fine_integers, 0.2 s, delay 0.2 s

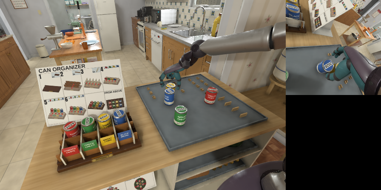R 621 62 128, 0 0 -100, 71 70 0, 69, tips 14 5 124, 24 89 125, 6 89 125, -10 40 66, -22 39 59. Base. Camera 32 382 528, 79 -22 -57, -30 -95 -5
62105,6197,12793,12063,28965,11,6911,1445,458,12415,2387,8875,12523,637,8864,12518,-958,4050,6570,-2164,3869,5939,0,0,0

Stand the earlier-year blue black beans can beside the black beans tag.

62134,6183,11395,12110,28964,14,6941,1450,444,12414,2385,8894,12522,632,8910,12519,-961,4063,6573,-2148,3869,5942,-7,9,0
